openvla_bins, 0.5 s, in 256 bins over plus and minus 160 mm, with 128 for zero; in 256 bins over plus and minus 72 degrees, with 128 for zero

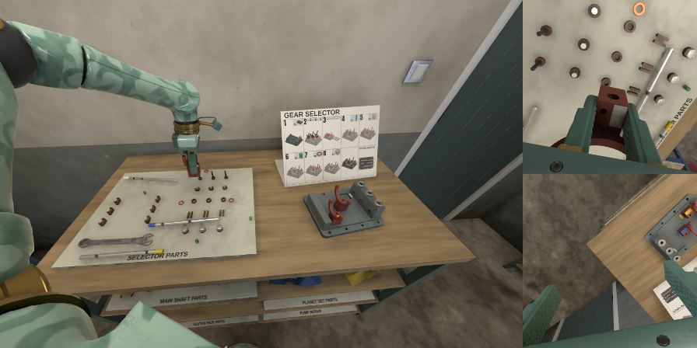R 509 -105 188, 0 75 66, -93 -24 27, 110. L -221 -24 575, -6 83 55, 22 55 -81, 28. Base. Camera 526, 0 -75 -66

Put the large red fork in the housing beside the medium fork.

128 128 128 128 128 128 255 128 128 128 128 128 128 40 154 61 128
